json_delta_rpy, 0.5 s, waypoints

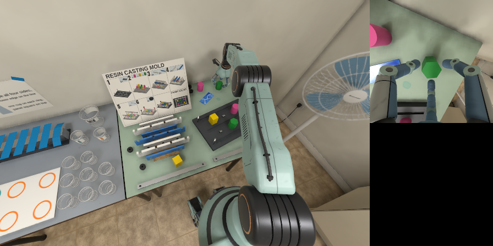R 673 -288 858, 18 -7 -98, -18 -98 3, 53, tips 0 -34 146, 30 17 146, -30 17 147. Base. Camera 39 187 1515, 51 -18 -84, -33 -94 0

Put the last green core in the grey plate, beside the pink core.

{"arm": {"position": {"x": 1.9, "y": -0.7, "z": -10.5}, "rotation": {"roll": -0.1, "pitch": -0.1, "yaw": 0.0}, "grip": 0.33, "thumb": {"thumb_x": 0.0, "thumb_y": 5.0, "thumb_z": 0.0}, "index": {"index_x": -5.0, "index_y": -3.0, "index_z": 0.0}, "middle": {"middle_x": 5.0, "middle_y": -3.0, "middle_z": 0.0}}, "base": {"forward": -0.1, "left": 0.2, "turn_left": 0.0}}
